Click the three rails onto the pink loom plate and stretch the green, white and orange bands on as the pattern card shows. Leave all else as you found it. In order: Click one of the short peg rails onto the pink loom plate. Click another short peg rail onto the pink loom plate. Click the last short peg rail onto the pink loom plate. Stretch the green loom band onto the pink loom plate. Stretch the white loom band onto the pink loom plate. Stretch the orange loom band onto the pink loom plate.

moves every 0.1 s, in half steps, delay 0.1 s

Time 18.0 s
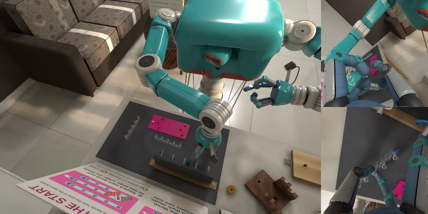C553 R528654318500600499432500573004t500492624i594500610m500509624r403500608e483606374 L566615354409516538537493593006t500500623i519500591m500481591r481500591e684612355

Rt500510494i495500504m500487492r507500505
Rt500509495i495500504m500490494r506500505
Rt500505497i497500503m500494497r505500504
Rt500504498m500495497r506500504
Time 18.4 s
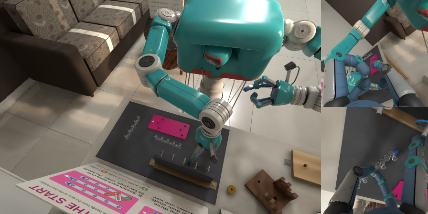C553 R528654318500600500432500573001t500493623i588500616m500508623r410500613e483606374 L566615354409516538537493593006t500500623i519500591m500481591r481500591e684612355

Ri501500499r504500503
Ri501500499r502500501
Ri499500500r502500501
R501494503r501500500
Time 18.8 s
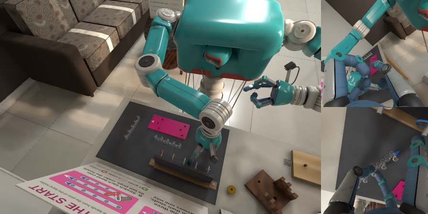C553 R528654318500600500432500573002t500493623i587500616m500508623r414500616e483606374 L566615354409516538537493593006t500500623i519500591m500481591r481500591e684612355

R502484504i498500501r502500501
R503472506500502500500
R498462512500510500500
R486456520500522500500
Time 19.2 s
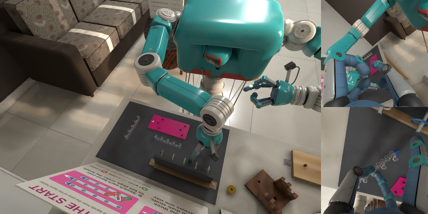C553 R528651319500600500433500574002t500493623i585500616m500508623r416500617e483605374 L566615354409516538537493593006t500500623i519500591m500481591r481500591e684612355

R463454532500542500500
R440458540500560500500
R428472542500570500500e422482527
R426484541502574501500e424484533
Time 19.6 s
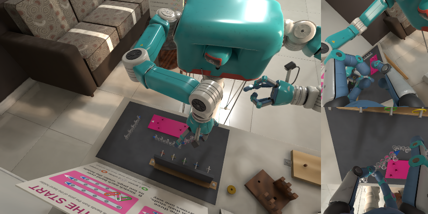C553 R519642326500600499463501593002t500493623i585500617m500508623r416500617e473601376 L566615354409516538537493593006t500500623i519500591m500481591r481500591e684612355

R423494541502578501500e423494539
R423506541500576500500t500505497i498500501m500493496
R431518537500566500500t500506497i497500502m500491496r502500501
R445528528502550501500t500507496i495500503m500490495r504500502
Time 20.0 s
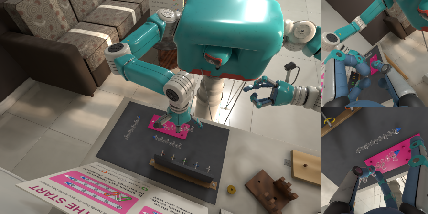C553 R503643335500600499517500598002t500493623i584500617m500508623r416500617e456600385 L566615354409516538537493593006t500500623i519500591m500481591r481500591e684612355

R465530517502532501500t500504498m500494498
R486526508500516500500i499500501r501500501
R498514503500506500500i501500499r498500499
Ri502500499m500494497
